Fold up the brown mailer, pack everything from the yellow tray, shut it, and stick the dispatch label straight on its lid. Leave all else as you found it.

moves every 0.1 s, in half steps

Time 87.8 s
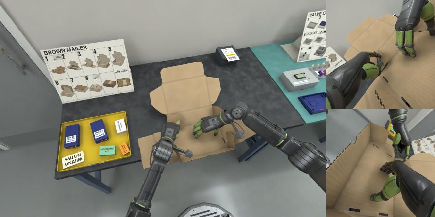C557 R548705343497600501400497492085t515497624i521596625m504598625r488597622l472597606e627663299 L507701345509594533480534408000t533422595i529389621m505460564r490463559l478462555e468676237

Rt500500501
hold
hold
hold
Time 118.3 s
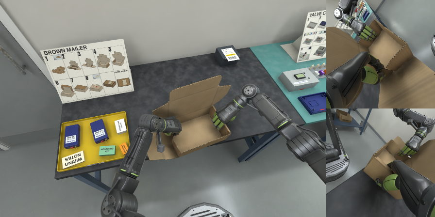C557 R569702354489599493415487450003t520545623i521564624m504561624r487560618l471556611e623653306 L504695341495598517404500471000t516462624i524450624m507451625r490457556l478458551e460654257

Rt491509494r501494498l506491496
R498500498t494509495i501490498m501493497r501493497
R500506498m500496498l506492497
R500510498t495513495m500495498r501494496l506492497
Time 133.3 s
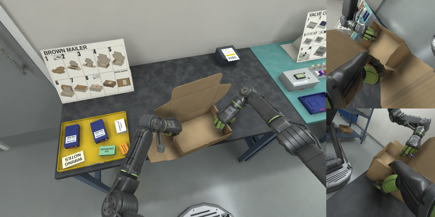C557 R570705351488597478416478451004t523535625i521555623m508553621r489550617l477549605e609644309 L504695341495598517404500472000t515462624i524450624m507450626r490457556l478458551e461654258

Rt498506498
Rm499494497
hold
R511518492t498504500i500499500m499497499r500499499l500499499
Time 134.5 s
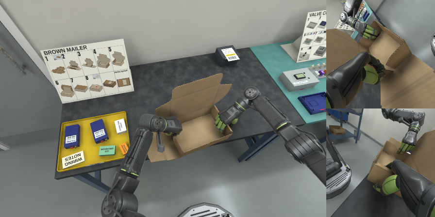C557 R572704349489596474409480463015t522528625i521558623m508558621r489558618l475557606e622655305 L504695341495598517404500472000t516462624i524451624m507450626r490457556l478458551e461654258

R509494490490514491500
R509496492493510493500l501499500 Lt506462479i493522487m497518488
R508498497495506497500
Rm500499501
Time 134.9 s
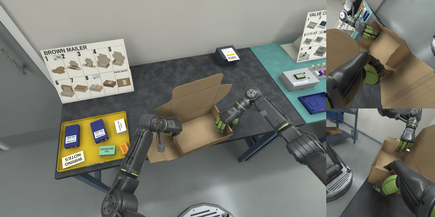C557 R572703348492595470406482470015t522528625i521558623m508557621r489558618l476558607e624656304 L505695341495598517404500472000t516462624i524451624m507450626r490457556l478458551e461654258

Rl501498499
Rm500499500
Rt493507500i500501502m496502503r499502504l497506502
Rl497507503
Rt495506499i500499501m497500502r499500502
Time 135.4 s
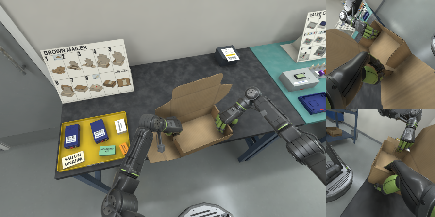C557 R572703348492595470406482470013t518531625i521559625m506559624r488560621l474562608e624656304 L505695341495598517404500472000t516462624i524451624m507450626r490457556l478458551e461654258

R506500497t499506499i500496500m499496500r500495500
R506504497t499501500i500495500r500495500
R506508497i500495500m500496500r500495500
R506514497t500505499i500499499m500501500r500495500
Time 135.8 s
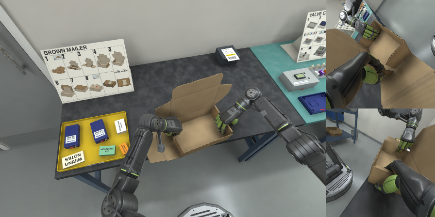C557 R572703348492595470406482469007t515533625i521555626m504556625r488556622l473565609e624656304 L505695341495598517404500472000t516462624i524451624m507450626r490457556l478458551e461654258

R506518497t501512496i500497498m500500499r500499499l500499500
R508522497t501518493i500494497m500498498r500498499
R507524495t501518493i500493497r500497499l500498500
R507524495m500497499
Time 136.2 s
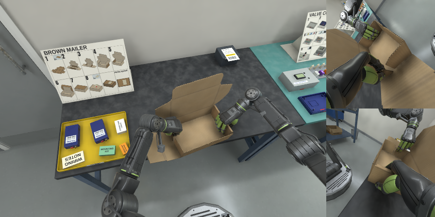C557 R572704348491596472407482468005t517535624i521555625m504556624r487555622l472565609e623656304 L505695341495598517404500472000t515462624i523451624m507450626r490457556l478458551e461654258

R507526495t500517494i499493497
Rr501496498l501498500
R507528493 Lt507462479m497519487
hold
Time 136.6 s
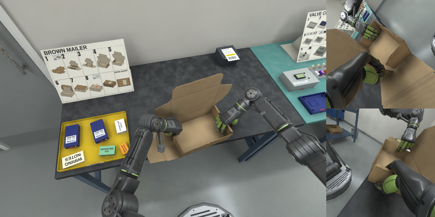C557 R572704348491596473407482468005t517535624i521555625m504555624r487555622l472563610e623656304 L504695341495598517404500472000t515462624i523451624m507450626r490457556l478458551e461654258

hold
R507528493
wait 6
R507530493
hold
hold
L511500504
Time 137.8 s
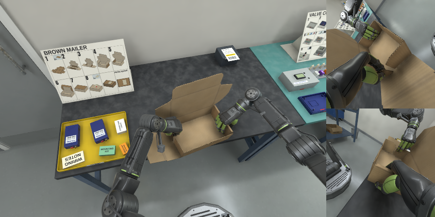C557 R572704348491596474407482468005t518536624i521555625m504555624r488555622l472562610e623656304 L505695341495598517404500472000t515462624i523451624m507450625r490457556l478458551e461654258

L519500507
L519500507
Lm498517489
hold
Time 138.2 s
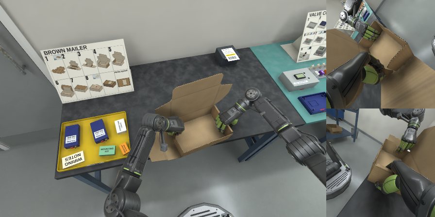C557 R572704348491596474407482468005t518535624i521555625m504555624r488555622l472562610e623656304 L507695342495598517404500471000t516462624i523450624m506452625r490457556l478458551e462654260

hold
L502498502t503479491i497512494m499508495
L502496502t501500500i500501500m501500500
Lt500502500i499498500m501498500
L504496499t499503500i498496500m501495500
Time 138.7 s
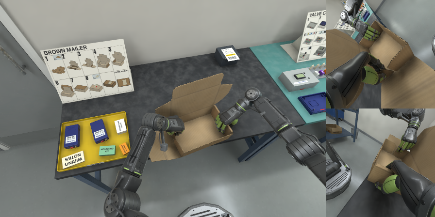C557 R572704348491596474407482468005t518536624i521555625m504555624r488555622l472562610e623656304 L507694342495598517404500471000t517465625i524449625m506451625r490457556l478458551e462654260

L502496500t499508499i500489500m500485500r500501502l500501501
L500490502t499520499i500479500m500476500r500502504l500500503
Rr500497499l501499500 L500458502t499514500i500480501m500481501r500501503l500501504
L498426500t499507500r500501506l501503504
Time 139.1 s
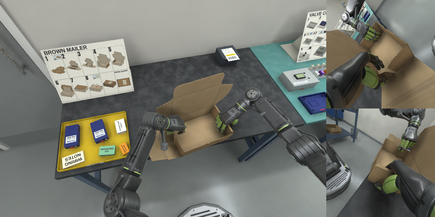C557 R572704348490596473407482468005t518536624i521555625m504556624r487555622l472562610e623656304 L507691342495598517404500472037t515481624i524430625m506429625r490459559l478459554e462652260

L489416494499496496500l501502505
L475428482499492492500i500499500m500499500r500501505
Rl501499499 L456448465496486487500r500500502
L439464451495480483500r500500502l500500501
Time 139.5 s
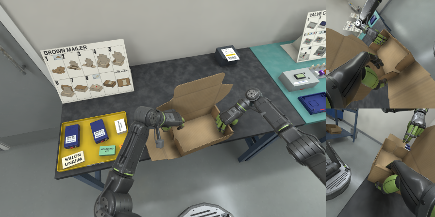C557 R572704348490596473407481469005t518536624i521555625m504556624r487556622l472561609e623656304 L502676337500599516406505466041t515481624i524426625m506426625r490460565l479461559e456648256

L430472445493478481500
L430474443492478479500
L430474443492478479500
L437476448495480481500e459480422
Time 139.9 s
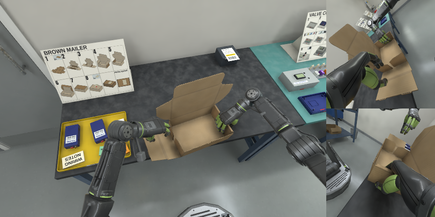C557 R572704348490596474407482469005t518536624i521555625m504556624r487555622l472561609e623656304 L487670324512598513415517451041t515481624i524426625m506426625r490460566l478461559e445647239

L462486468496488487500
L488494490
hold
hold
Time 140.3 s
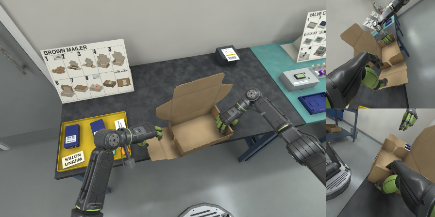C557 R572704348490596473407482469005t518536624i521555625m504556624r487555622l472561609e623656304 L482668320518598512419522446041t515481624i524426625m506426625r490460566l478461559e442645233

hold
hold
L501502504
L503502506
hold
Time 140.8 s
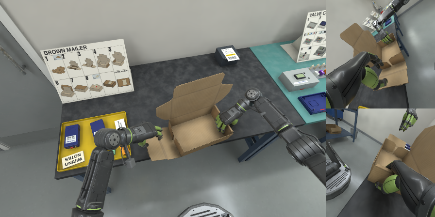C557 R572704348490596474407482469005t518536624i521555625m504556624r487555622l472561609e623656304 L482668320518598512419521446041t515481624i524426625m506426625r490460566l478461559e442645233

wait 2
Lt500500501i500498501
Lt500507502i500491502m500495501r500501505l501500502
Lt500518502i498484502m499484502r499499525l501502515
Lt500525499i497476499m498475501r497474549l499490538
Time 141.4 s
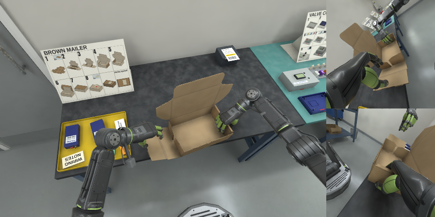C557 R572704348490596474407482469005t518536624i521555625m504556624r487555622l472561609e623656304 L483668320518598512419521446050t515486626i524419627m506422626r490461570l479461561e442645233

Lt500522497i498479497m498476499r496445548l493459545
Li499487497m499484498r498438526l492439526
Lr500465505l495451504
Lr501484498l499474494
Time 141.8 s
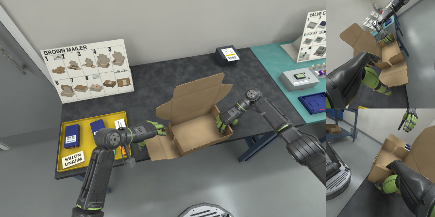C557 R572704348490596474407482469005t518536624i521555625m504556624r487555622l472561609e623656304 L483668320518598512419521446096t515511623i521395625m504394626r487400623l472406607e442645233

Lr501493498l500490496
L485506492504496497500t500492501i500510501m500512500r500502499l500504502
L453518473508492489500r500510500
L430528459511490482500t500493501i500505500m500504500r500505500l500502501
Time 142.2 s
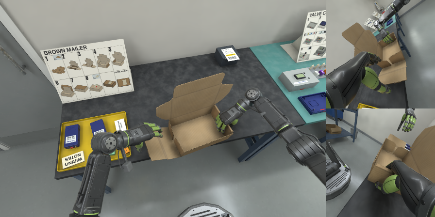C557 R572704348490596474407481469005t518536624i521555625m504556624r487555622l472561609e623656304 L478670318521597515421526444086t515505624i521404626m505403626r488400622l472403606e440645227

L423530454513490482500t500499501i500498500m500499500r500505500l500502501
L430536459512492484500t500491501i500503500m500502499
L438546468508494489500t500497500i500503500m500503500l500501500
L449560476505496493500t500488501i500506501m500503500l501501500
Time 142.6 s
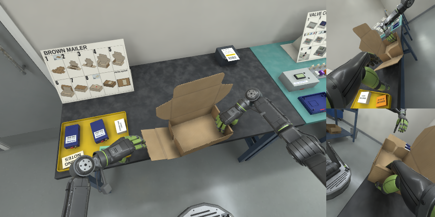C557 R572704348490596474407482469005t518536624i521555625m504556624r487555622l472561609e623656304 L463678309531592525428540443077t515498625i521407626m505405625r488405622l472404607e439645212

L461570484t500503499i500499500m499501500
L481578493t500492500i500505500m500504500
L505582503t500506499i500496499m499500500e516534512
L515566508t500505499i500497499m500499500
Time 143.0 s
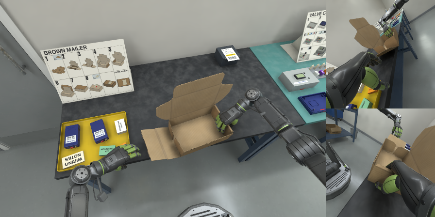C557 R572704348490596474407482469005t518536624i521555625m504556624r487555622l472561609e623656304 L458694307532591526429541443071t515494625i521409626m504408625r488405622l473405606e442651212

L511530506
hold
hold
hold
hold
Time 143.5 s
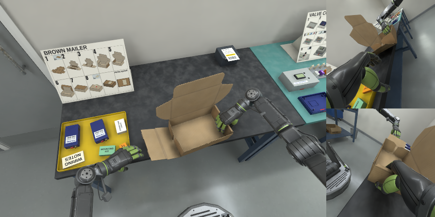C557 R572704348490596474407482469005t518536624i521555625m504556624r487555622l472561609e623656304 L459698307531591526429541442080t515501624i521405625m504406625r488405622l473405606e443653213

hold
hold
L502498502
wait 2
L523496515
L540490524
L544474523500502500500
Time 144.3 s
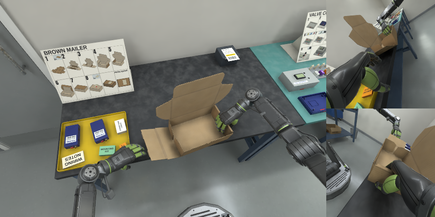C557 R572704348490596474407482469005t518536624i521555625m504556624r487555622l472561609e623656304 L463697310532591526429541442080t515501624i521405625m504406625r488405622l473405606e443654214

L535462518
L531454515500502500500
L531452513500502500500
L533454517498504502500
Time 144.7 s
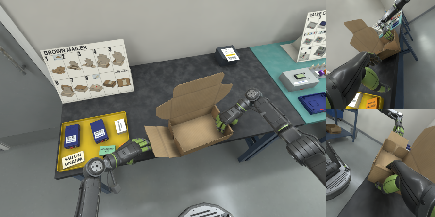C557 R572704348490596474407481469005t518536624i521555625m504556624r487555622l472561609e623656304 L470688313532591526428541444080t515501624i521405625m504406625r488405622l473405606e442652216

L537458518495506505500
L540458522495508507500
L542460521495508507500
L544466523495508509500e501488540
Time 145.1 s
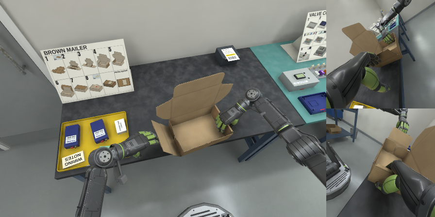C557 R572704348490596474407481469005t518536624i521555625m504556624r487555622l472561609e623656304 L478679317529593521424536446080t515501624i521405625m504406625r488405622l473405606e442650222

L546474523493510509500
L549476526495512509500
L551478528495512507500m500499500
L551482528495512509500
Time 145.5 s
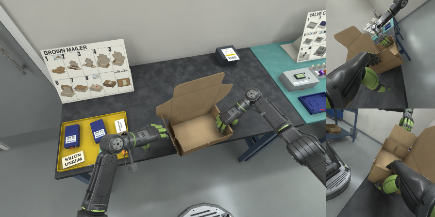C557 R572704348490596474407481469005t518536624i521555625m504556624r487555622l472561609e623656304 L488674321524596515417528451080t515501624i521405625m504406625r488405622l473405606e444649233

L551488528493512509500
L553494528494514511500
L553500528496514511500
L553508528496514511500
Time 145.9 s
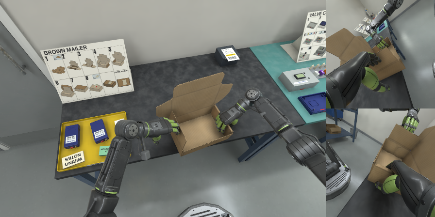C557 R572704348490596474407481469005t518536624i521555625m504556624r487555622l472561609e623656304 L499673327518598509411520459080t515501624i521405625m504406625r488405622l473405606e449649246

L551516526497514509500m500499500
L546524523497514507500
L542534521497512505500
L535542518498510502500
